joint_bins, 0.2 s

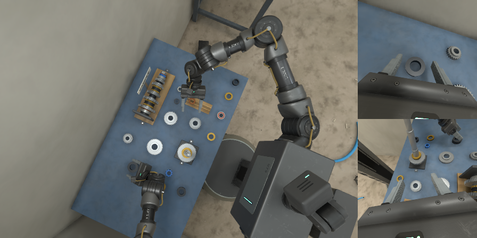R joints 105 48 -117 103 -36 45 -130, 478 -187 209, -26 72 -64, 94 34 0, 69. L joints 90 25 -127 102 -39 -56 -19, 643 215 53, 77 7 -64, 8 -100 0, 76. Torso joints 712. Camera 467 -16 1231, 5 -10 -99, -91 -41 0

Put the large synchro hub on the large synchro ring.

128 128 128 128 128 128 128 161 128 128 128 128 129 128 128 176 128
